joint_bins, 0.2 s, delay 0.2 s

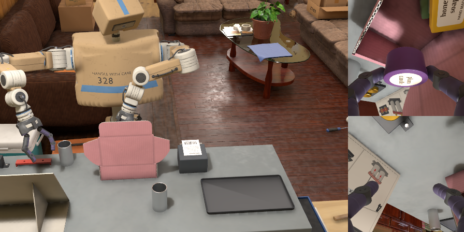R joints 114 52 -106 90 -66 16 -2, 500 -318 163, 31 31 -90, -71 70 0, 75, tips 0 -46 146, 0 46 147. L joints 109 6 -104 100 -52 -5 42, 423 -35 125, 30 -40 -87, 81 59 0, 51, tips 0 34 145, 0 -34 146. Torso joints 479. Base. Camera 1888 3 1142, -85 12 -52, 14 99 0

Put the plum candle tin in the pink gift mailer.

128 128 128 128 128 128 128 152 128 128 128 128 128 128 113 125 121 120 137 119 118 72 128 128 128 128 128 128 128 128 128 128
